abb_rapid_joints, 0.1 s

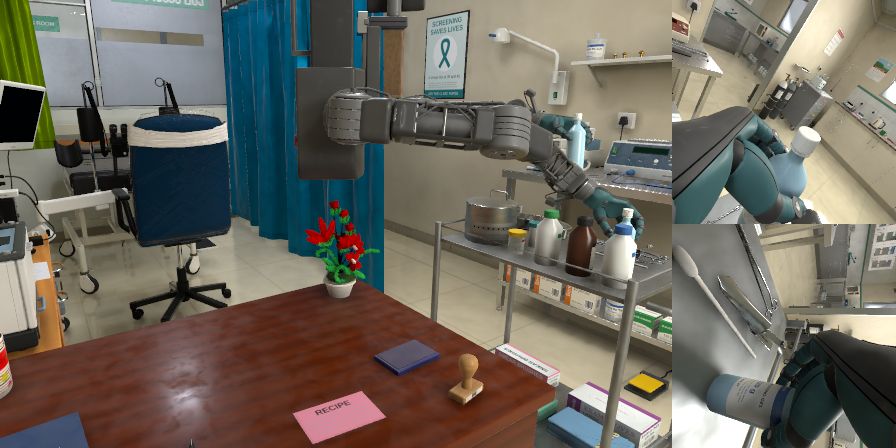R joints 87 13 -111 61 -141 71 -144, 732 -184 278, 13 -74 -66, 97 23 -8, 41, tips 15 9 125, 21 67 125, 4 64 125, -13 59 122. L joints 89 40 -89 80 107 -20 57, 712 51 508, 6 -92 -40, -100 -7 1, 35, tips 15 -14 124, 22 -62 125, 4 -66 125, -13 -67 121. Torso joints 330. Base. Camera -19 -1285 618, 2 97 -26, 100 -2 0
T_ROB_R: MoveAbsJ [86.7,13.2,-111.1,61.0,-140.7,70.6,-143.7], vmax, fine, tool0;
T_ROB_R: g_MoveTo 41.4;
T_ROB_R: Set_thumb [14.5,8.9,124.7];
T_ROB_R: Set_index [21.5,66.6,125.2];
T_ROB_R: Set_middle [3.7,64.2,125.4];
T_ROB_R: Set_ring [-13.2,59.3,121.8];
T_ROB_L: MoveAbsJ [89.0,39.9,-89.0,80.4,107.2,-20.1,56.8], vmax, fine, tool0;
T_ROB_L: g_MoveTo 34.9;
T_ROB_L: Set_thumb [15.1,-14.3,124.2];
T_ROB_L: Set_index [22.1,-62.1,125.4];
T_ROB_L: Set_middle [4.3,-66.3,125.0];
T_ROB_L: Set_ring [-12.9,-67.1,121.1];
Set_torso [330.4];
Set_base [0.0,0.0,0.0];

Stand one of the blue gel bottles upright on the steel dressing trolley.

T_ROB_R: MoveAbsJ [86.7,13.2,-111.1,60.9,-140.7,70.6,-143.7], vmax, fine, tool0;
T_ROB_R: g_MoveTo 46.8;
T_ROB_R: Set_thumb [14.5,4.9,124.7];
T_ROB_R: Set_index [21.5,70.6,125.2];
T_ROB_R: Set_middle [3.7,68.2,125.4];
T_ROB_R: Set_ring [-13.2,64.3,121.8];
T_ROB_L: MoveAbsJ [89.0,39.8,-89.0,80.3,107.2,-20.1,56.8], vmax, fine, tool0;
T_ROB_L: g_MoveTo 20.0;
T_ROB_L: Set_thumb [18.1,-43.3,118.2];
T_ROB_L: Set_index [20.7,-47.6,120.3];
T_ROB_L: Set_middle [3.9,-54.5,120.1];
T_ROB_L: Set_ring [-12.3,-64.4,120.3];
Set_base [0.0,0.1,0.0];
